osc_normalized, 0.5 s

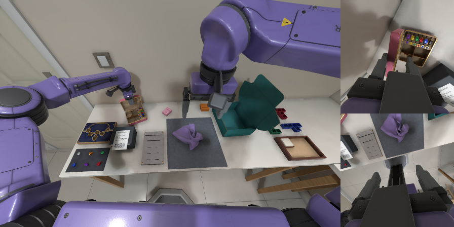R 348 -88 380, 0 0 -100, 0 -100 0, 94. L 649 273 136, 24 12 -96, -86 -43 -27, 50. Base. Camera 126 2 645, 63 2 -78, 3 -100 0

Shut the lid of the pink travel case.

[0.000, 0.000, 0.000, 0.000, 0.000, 0.000, -1.00, -0.259, -0.131, -0.196, 0.081, -0.182, 0.000, -0.06, 0.000, 0.000, 0.000]
